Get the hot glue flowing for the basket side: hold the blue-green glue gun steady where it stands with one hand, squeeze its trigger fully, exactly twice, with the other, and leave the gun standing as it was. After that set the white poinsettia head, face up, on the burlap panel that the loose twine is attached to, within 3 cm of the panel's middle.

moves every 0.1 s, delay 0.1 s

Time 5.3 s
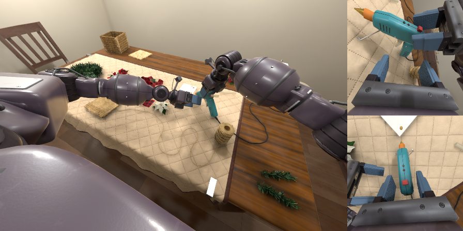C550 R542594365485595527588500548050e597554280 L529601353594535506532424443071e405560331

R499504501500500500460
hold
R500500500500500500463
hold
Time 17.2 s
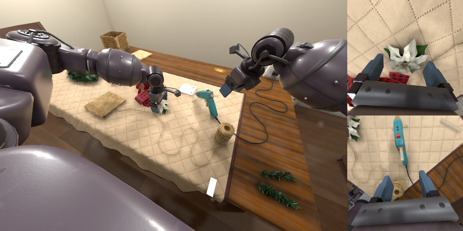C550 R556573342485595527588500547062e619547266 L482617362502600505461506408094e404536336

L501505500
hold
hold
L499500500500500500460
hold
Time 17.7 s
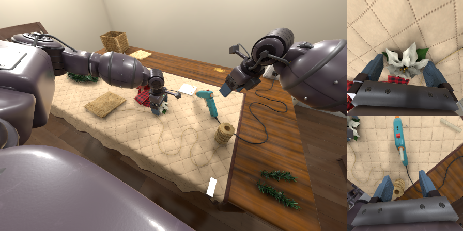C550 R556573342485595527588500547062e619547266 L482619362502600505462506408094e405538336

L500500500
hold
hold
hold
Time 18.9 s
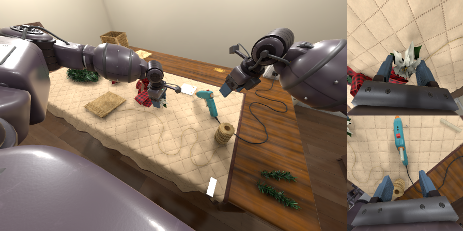C550 R556573342485595527588500547062e619547266 L482609362502600506462506408055e403533336

hold
hold
hold
hold
hold
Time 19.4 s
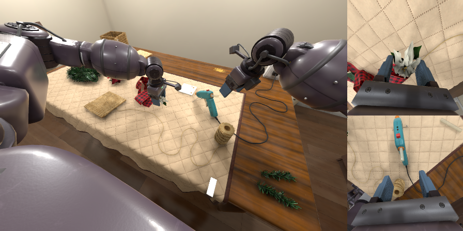C550 R556573342485595527588500547062e619547266 L482607362502600506462506408054e403532335

L494495500
L486490501500499500500
L472483502500497501500
L460480503500495502500
L450481504501493502500
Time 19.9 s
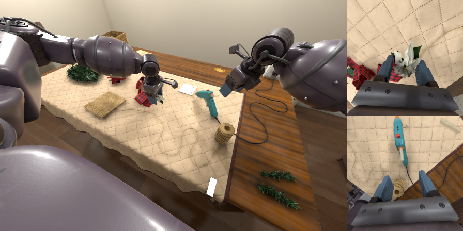C550 R556573342485595527588500548062e619547266 L476603362502600506463506407054e398528333

L445485504500492502500
L443488504500492503500
L443489505500491503500
L443492505500490502500
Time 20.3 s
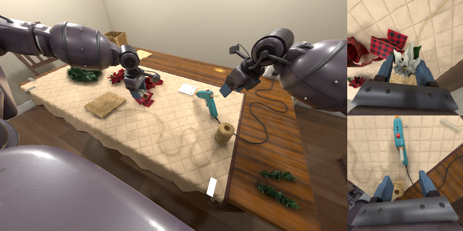C550 R556573342485595527588500547062e619547266 L454596364498600506473505404054e385517322

L443495505501490502500
L443498505501489502500
L443501505500489501500
L444507505500488499500
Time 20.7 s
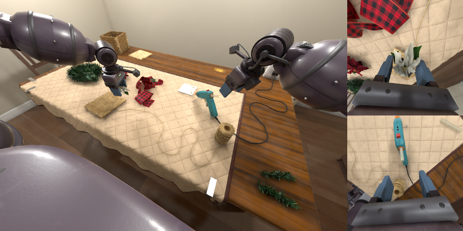C550 R556573342485595527588500548062e619547266 L431594365494600507487506401054e376507311

L446513504501487498500
L455523504501487496500
L465531504500489495500
L479536503500493496500
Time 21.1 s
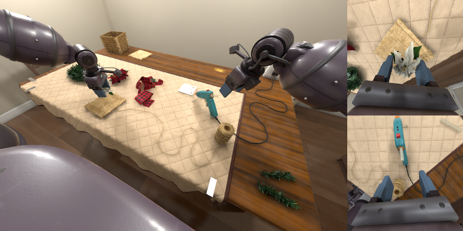C550 R556573342485595527588500548062e619547266 L409599367495600507505507400054e373502304

L491536502500496498500
L498530500
L500522500
L500513500
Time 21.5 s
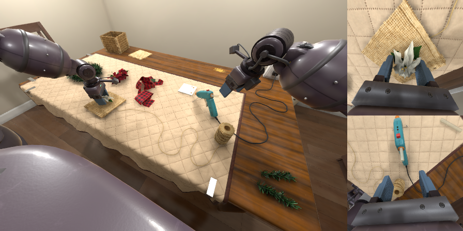C550 R556573342485595527588500548062e619547266 L403613367499600506513506401054e374508308

L500507500
L500503500
hold
hold
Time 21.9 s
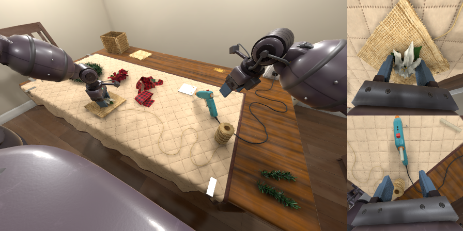C550 R556573342485595527588500547062e619547266 L403616368499600506513507401054e374510309

hold
hold
hold
hold
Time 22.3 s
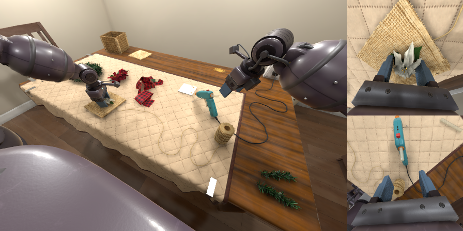C550 R556573342485595527588500547062e619547266 L403616367498600506513507401054e374510309

hold
hold
L500501500500500499540
hold
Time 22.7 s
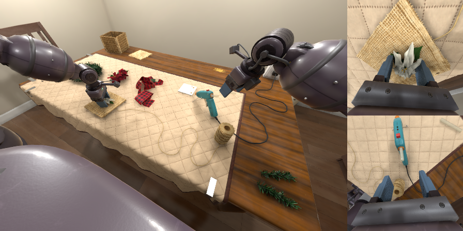C550 R556573342485595527588500547062e619547266 L403616367499600506513507401054e374510309

hold
hold
hold
L500500499
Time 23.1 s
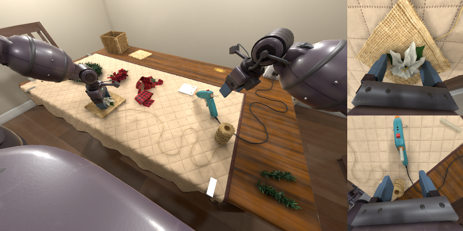C550 R556573342485595527588500547062e619547266 L403616367499600507513507401085e374510309

hold
L500497500
L500492500
L499483500
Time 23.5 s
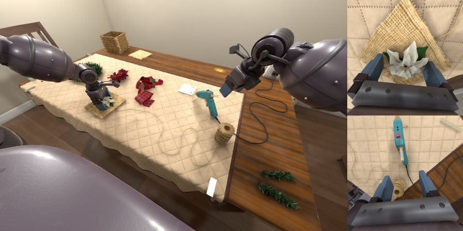C550 R556573342485595527588500547062e619547266 L403616367499600506513506401094e374510309

L497475499
L491467499
L485463498
L480464497e493480479
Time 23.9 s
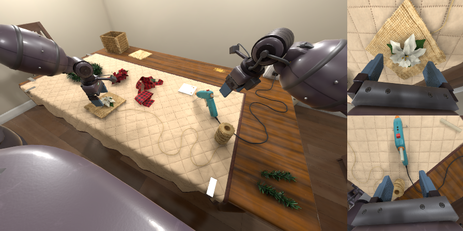C550 R556573342485595527588500547062e619546266 L401607367499600507513507401094e373504305

L478468497e494483480
L480475498
L485484498
L495493499
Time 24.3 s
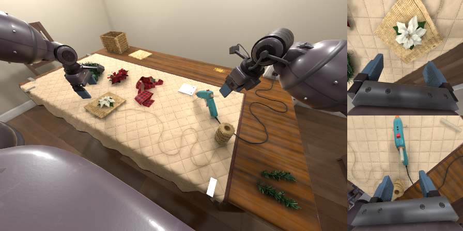C550 R556573342485595527588500548062e619547266 L393593366499600507513507401094e371496297

hold
L500500500
hold
hold
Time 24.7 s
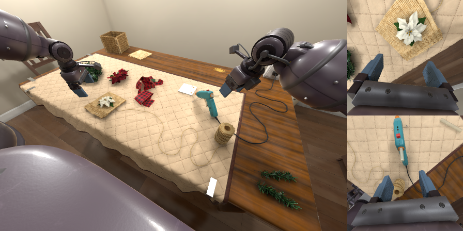C550 R556573342485595527588500547062e619547266 L392591366499600507513507401094e371495295

hold
hold
hold
hold
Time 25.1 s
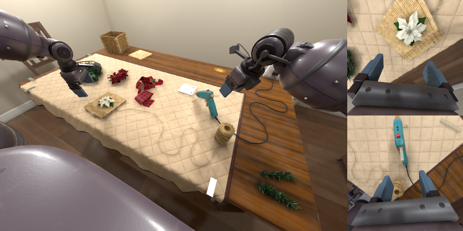C550 R556573342485595527588500548062e619546266 L392591366499600507513507401094e371495296

hold
hold
hold
hold
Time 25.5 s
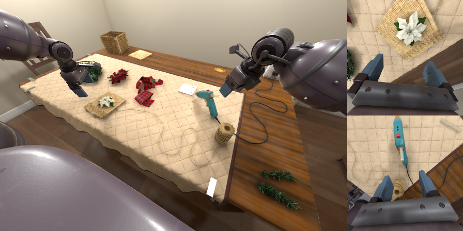C550 R556573342485595527588500548062e619546266 L392591366499600507513507401094e371495296

done
